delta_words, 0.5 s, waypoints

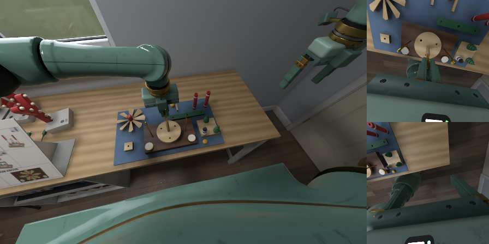R 372 263 311, -1 100 -1, 98 1 21, 110. L -73 389 279, 0 100 0, 98 0 21, 7. Base. Camera 610, 0 85 52, 100 0 0

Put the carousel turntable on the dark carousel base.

R right 0 L down 8 tipaway 0 close 7
